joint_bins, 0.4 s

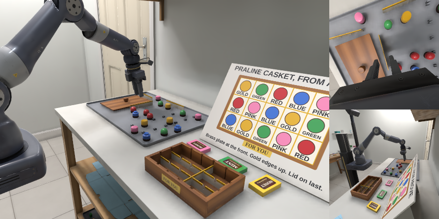R joints -13 56 55 -4 59 20, 673 125 80, 18 -2 -98, -10 -99 0, 31. Torso joints 426. Base. Camera 9 -754 393, 65 68 -34, 72 -69 1

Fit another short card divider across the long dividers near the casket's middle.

128 132 127 127 126 130 31 128 128 128 128
